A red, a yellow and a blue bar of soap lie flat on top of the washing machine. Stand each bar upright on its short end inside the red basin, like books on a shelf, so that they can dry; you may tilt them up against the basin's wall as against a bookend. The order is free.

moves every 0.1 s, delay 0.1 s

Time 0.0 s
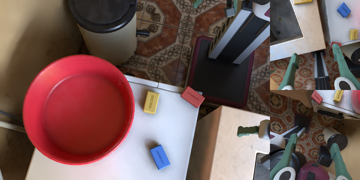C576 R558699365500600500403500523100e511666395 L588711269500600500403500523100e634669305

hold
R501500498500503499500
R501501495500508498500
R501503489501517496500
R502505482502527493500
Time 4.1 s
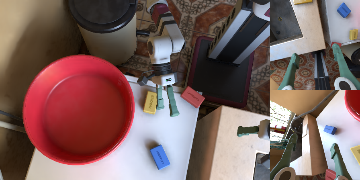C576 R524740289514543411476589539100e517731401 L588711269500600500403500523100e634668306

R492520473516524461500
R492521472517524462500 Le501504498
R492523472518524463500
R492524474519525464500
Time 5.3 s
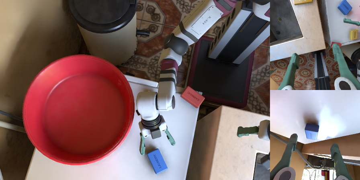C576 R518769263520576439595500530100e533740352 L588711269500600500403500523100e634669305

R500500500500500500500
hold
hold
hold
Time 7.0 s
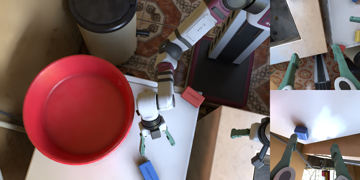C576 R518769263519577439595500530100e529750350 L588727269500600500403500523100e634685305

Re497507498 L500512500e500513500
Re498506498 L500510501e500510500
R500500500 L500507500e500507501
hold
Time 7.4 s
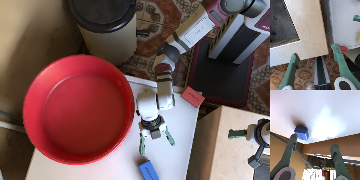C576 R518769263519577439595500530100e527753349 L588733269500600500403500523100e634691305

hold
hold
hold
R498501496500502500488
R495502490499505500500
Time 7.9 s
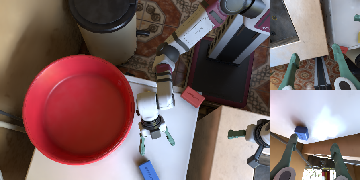C576 R518769263519577439595500530100e527753349 L588734269500600500403500523100e634691305

R491504483499508500500
R488505477498510500500 L501500500
R488508474498511500500
R489511474499510500500
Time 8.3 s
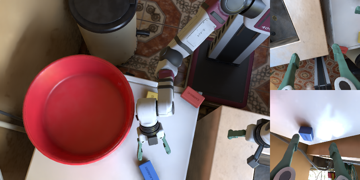C576 R514771255513575436598500520088e531752343 L588734269500600500403500523100e634691305

R491514476499507501500
R493517478499505501500
R495518482
R497516486499501500460
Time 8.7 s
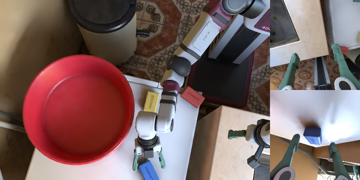C576 R510777245506575434600500509088e537748334 L588734269500600500403500523100e634692305

R498512491499501501460
R500508495500501501460
hold
hold
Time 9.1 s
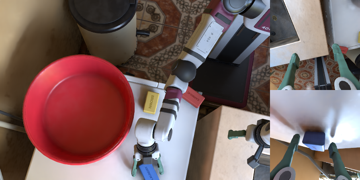C576 R509783240505574433600500508088e540744329 L588734269500600500403500523100e634692305

R500500500500500500460
R500500500500500500463
hold
hold
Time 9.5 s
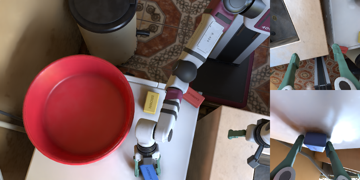C576 R509783240505574433600500508061e541743328 L588734269500600500403500523100e634692305

L500500500
hold
hold
R500494500500499500500
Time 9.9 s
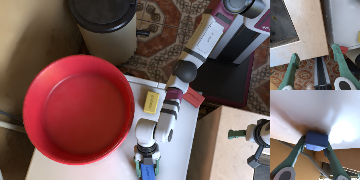C576 R509783240505574433600500507049e541743329 L588734269500600500403500523100e634692305

R499486500500497502500
R496473501499492509500
R493464504500486516500
R488460508500479521500
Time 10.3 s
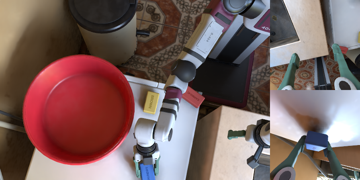C576 R508777240504575433599506514049e539742329 L588734269500600500403500523100e634692305

R483459510499474525500
R479461513498473527500
R476464516497473527500
R474467518497473526500
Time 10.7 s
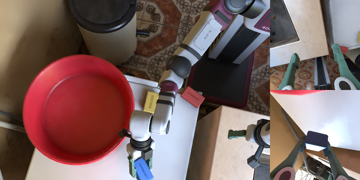C576 R501759244501575433579541546049e533736331 L588734269500600500403500523100e634692305

R474468519497473526500
R474469520496474527500
R474472521496475527500
R474476523497475528500
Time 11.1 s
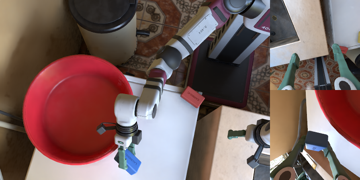C576 R489745253499571429532567567049e524731337 L588734269500600500403500523100e634692305

R474481523498475530500
R475488523498475531500
R476495523499475531500
R478504522501475531500
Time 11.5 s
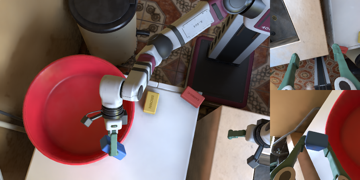C576 R478737263496567426473571565049e517727346 L588734269500600500403500523100e634692305

R480513521503476531500
R482521519504476531500
R485527516504476530500
R488533514504477529500
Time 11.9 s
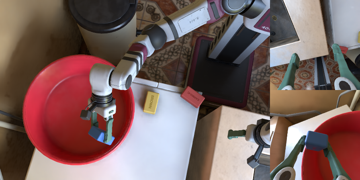C576 R468742272493566426423543546049e513729355 L588734269500600500403500523100e634692305

R491536512504478526500
R494534507503483520500
R496530503502489513500
R498522501501494507500
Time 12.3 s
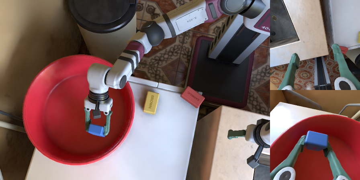C576 R464758277491567426402507519049e512735360 L587734269500600500403500523100e634692305

R500513499500498503500
R501506499
R501501500500500501500
hold
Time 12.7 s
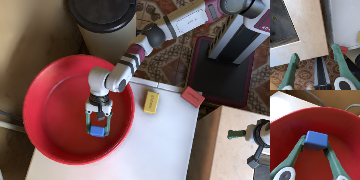C576 R463765277490567426401501514049e513738360 L588734269500600500403500523100e634692305

hold
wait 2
R500498501
hold
hold
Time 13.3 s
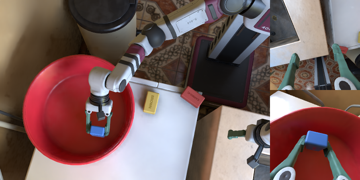C576 R463765277490567426401500514049e513738360 L588734269500600500403500523100e634692305

hold
R500502499
R500506497
R500511495
R500514496
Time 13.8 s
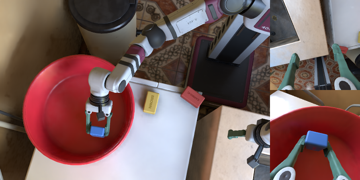C576 R463766276490567426401500514049e514739359 L588734269500600500403500523100e634692305

R500512497
R501510498
R501506500
R500504501
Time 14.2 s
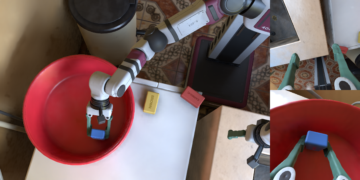C576 R463772274490567426401500514049e515740356 L588734269500600500403500523100e634692305

hold
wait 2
R501499500500500500521
hold
hold
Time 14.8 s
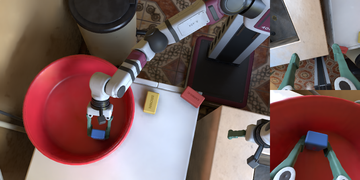C576 R463773275490567426401500514049e516740356 L588734269500600500403500523100e634692305

hold
hold
hold
hold
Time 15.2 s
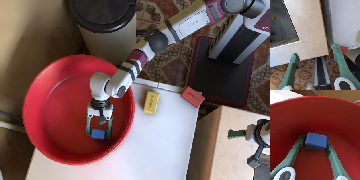C576 R463773275490567426401500514065e516740356 L588734269500600500403500523100e634692305

hold
hold
hold
R500498500 L500498500
R500492500e500491499 L500492500e500492501
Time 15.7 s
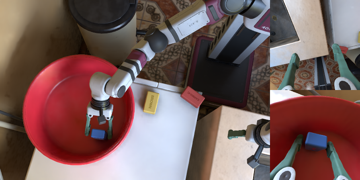C576 R463773275490567426401500514070e516740356 L588734269500600500403500523100e634692305

R500483501e500483499 L501483500e500485499
R501477501e500478500 L501477500e500477501
R501473501e499477500 L501474501e500473502
R500472500e499476500 L500473501e500473502
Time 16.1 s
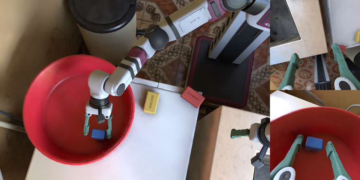C576 R463765275490567426401500514070e516734356 L588725269500600500403500523100e634685305

R500476500e500477499 L500476500e500476501
R500479500e500478500 L500478499e500478500
R500482500e500479500 L500481499e500481499
R501487500e501482499 L500487500e500488498
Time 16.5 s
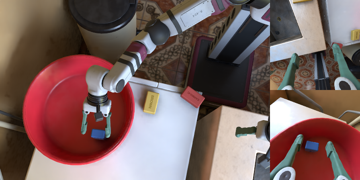C576 R463754275490567426401500514070e515723356 L588715269500600500403500523100e634673306

R501494500 L500495500
hold
hold
hold
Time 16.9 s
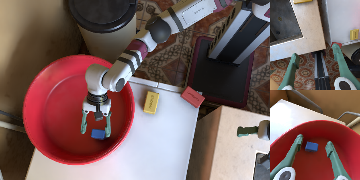C576 R463752275490567426401500514070e516719356 L588713269500600500403500523100e634670305

hold
R504497502500500497510
R510494504499501492500
R518490507499503486500
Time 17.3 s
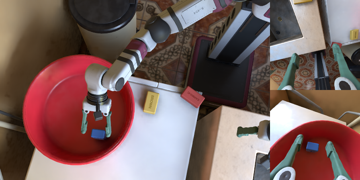C576 R464751275492567426401504514070e515719357 L588713269500600500403500523100e634670305

R526485509499505481500 L500499501
R534482513501506476500
R541481516503507472500
R544482518505508471500
